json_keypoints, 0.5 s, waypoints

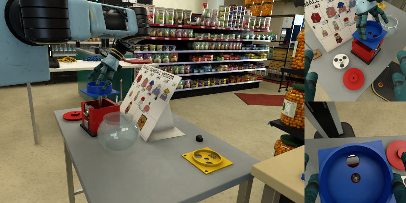R 390 89 218, -58 19 -79, 32 95 0, 112, tips 19 -71 128, 19 71 128, -19 62 132, -19 -61 132. L 345 332 388, 38 -67 -63, -87 -49 0, 112, tips 19 66 131, 19 -66 131, -19 -66 131, -19 66 131. Base. Camera -136 -734 432, 70 65 -30, 69 -72 3
{"right": {"points": [458.8, 65.8, 313.3, 368.7, 26.5, 218.1, 410.4, 151.4, 218.1], "thumb": [18.8, -71.2, 128.2], "index": [18.6, 70.8, 128.2], "middle": [-18.6, 61.7, 131.8], "ring": [-18.6, -61.0, 131.9]}, "left": {"points": [299.7, 413.0, 464.3, 287.7, 300.0, 388.1, 402.6, 364.3, 388.4], "thumb": [18.6, 66.1, 131.0], "index": [18.6, -66.1, 131.0], "middle": [-18.6, -66.1, 131.0], "ring": [-18.6, 66.1, 131.0]}, "base": [0.0, 0.0, 0.000]}

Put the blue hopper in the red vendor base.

{"right": {"points": [458.5, 66.3, 298.7, 368.5, 27.0, 203.3, 410.3, 151.9, 203.3], "thumb": [18.7, -71.3, 128.2], "index": [18.6, 71.0, 128.2], "middle": [-18.6, 44.3, 135.6], "ring": [-18.6, -43.6, 135.6]}, "left": {"points": [299.7, 412.9, 464.4, 287.7, 299.9, 388.0, 402.7, 364.3, 388.4], "ring": [-18.6, 66.2, 131.0]}, "base": [0.2, -0.1, 0.000]}
